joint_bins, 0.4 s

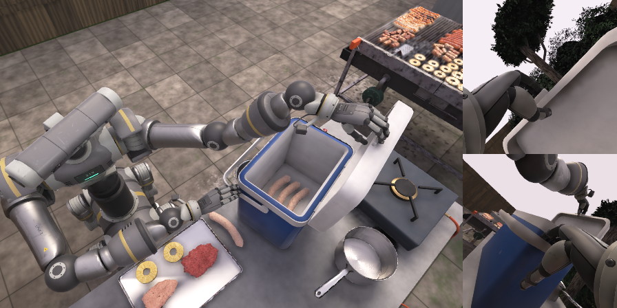R joints 105 0 -88 89 -142 9 -132, 530 339 206, 10 74 -66, 9 65 75, 81, tips 13 -11 103, 18 89 104, 4 90 105, -11 91 102, -24 88 86. L joints 125 37 -5 40 15 -57 -20, 745 606 545, 67 39 -64, -62 -18 -76, 29, tips 13 -18 105, 17 -60 105, 5 -61 105, -10 -60 102, -23 -56 92. Torso joints 191. Camera 873 84 1047, -46 36 -81, 58 81 3

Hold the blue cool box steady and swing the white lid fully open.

128 128 128 129 128 129 128 255 128 128 128 128 128 128 128 128 128 128 128 128 128 128 128 145 121 122 83 122 160 121 144 128 133 128 128 119 128 126 119 128 128 118 128 128 120 128 128
